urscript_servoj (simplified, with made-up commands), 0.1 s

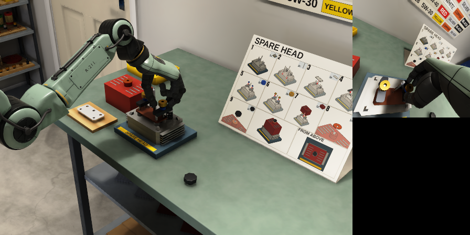R joints -15 28 87 -19 -83 31, 733 128 141, 0 1 -100, 95 -31 0, 29, tips 20 33 148, 31 80 150, 8 81 150, -13 50 75. Torso joints 752. Base. Camera 111 -810 785, 49 69 -53, 81 -58 0
servoj([-0.2672, 0.4850, 1.5113, -0.3310, -1.4427, 0.5375])
rq_move(192)
set_thumb([0.020, 0.033, 0.148])
set_index([0.031, 0.080, 0.150])
set_middle([0.008, 0.081, 0.150])
set_ring([-0.013, 0.050, 0.075])
set_torso([0.752])
set_base([0.000, 0.000, 0.0000])

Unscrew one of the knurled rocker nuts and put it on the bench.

servoj([-0.3307, 0.5419, 1.4111, -0.5165, -1.5496, 0.8654])
rq_move(190)
set_thumb([0.020, 0.033, 0.149])
set_index([0.030, 0.079, 0.151])
set_middle([0.008, 0.078, 0.150])
set_ring([-0.013, 0.048, 0.079])
set_base([0.000, 0.000, 0.0001])
